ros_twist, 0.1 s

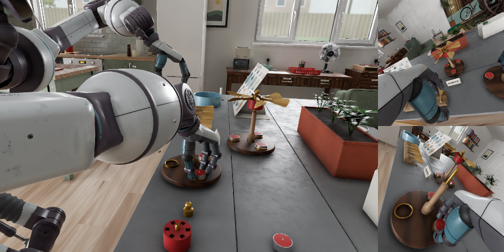R 705 -135 45, 1 0 -100, 81 58 1, 33, tips 22 30 153, 34 83 154, 9 83 153. L 640 198 234, 0 0 -100, -100 -8 0, 52, tips 21 -21 153, 34 -94 155, 9 -94 155. Base. Camera 587 -752 406, 13 93 -34, 99 -12 3

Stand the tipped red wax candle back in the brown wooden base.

right_twist: {linear: {x: 0.000, y: 0.000, z: 0.000}, angular: {x: 0.00, y: 0.00, z: 0.00}}
right_gripper: {position: 0.034}
right_thumb: {thumb_x: 0.000, thumb_y: 0.000, thumb_z: 0.000}
right_index: {index_x: 0.002, index_y: 0.011, index_z: 0.002}
right_middle: {middle_x: 0.000, middle_y: 0.018, middle_z: -0.001}
left_twist: {linear: {x: 0.000, y: 0.000, z: 0.000}, angular: {x: 0.00, y: 0.00, z: 0.00}}
left_gripper: {position: 0.052}
left_thumb: {thumb_x: 0.000, thumb_y: 0.000, thumb_z: 0.000}
left_index: {index_x: 0.000, index_y: 0.000, index_z: 0.000}
left_middle: {middle_x: 0.000, middle_y: 0.000, middle_z: 0.000}
cmd_vel: {linear: {x: 0.000, y: 0.000}, angular: {z: 0.00}}
